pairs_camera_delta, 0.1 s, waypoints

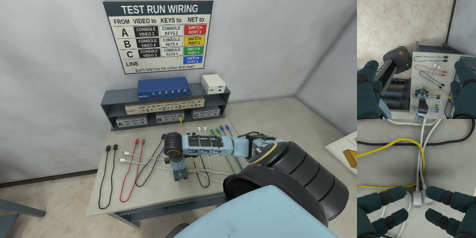R 7 238 626, 12 67 74, 16 72 -67, 23, tips 19 -20 109, 19 19 108, -19 20 108, -19 -20 109. L -494 -18 122, 0 71 71, -22 -69 69, 112, tips 19 66 131, 19 -66 131, -19 -66 131, -19 66 131. Base. Head -38 45. Camera 648, 0 -71 -71

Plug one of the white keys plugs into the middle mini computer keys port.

R: position x=-20 y=+11 z=+15 rotation rx=+5.9 ry=+2.9 rz=-4.3 grip=-3 thumb thumb_x=+0 thumb_y=+1 thumb_z=+1 index index_x=+0 index_y=+1 index_z=+1 middle middle_x=+0 middle_y=+0 middle_z=+1 ring ring_x=+0 ring_y=+0 ring_z=+1 | L: position x=-1 y=+0 z=+0 rotation rx=+0.0 ry=+0.3 rz=+0.3 | base forward=+0 left=+0 turn_left=+0.0 | head pan=+0.6 tilt=+0.0
